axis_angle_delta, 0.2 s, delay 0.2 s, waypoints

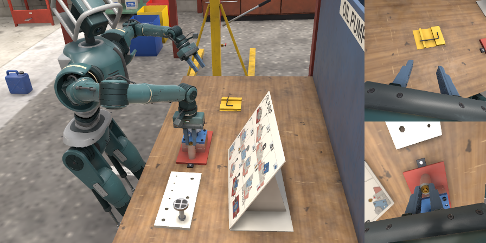R 450 -205 947, 1 1 -100, -100 5 -1, 17. L 413 346 1019, 58 -28 -76, -43 -90 -1, 51. Base. Camera 680 -1374 1743, -18 84 -51, 98 17 -8

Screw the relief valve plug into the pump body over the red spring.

right position: -0.1 0.0 0.0; rotation: 0.00 0.21 -0.98 1.5; gripper: 3.0
left position: 0.0 0.0 0.0; rotation: -0.67 0.31 -0.67 0.4
base: 0.1 0.0 0.0
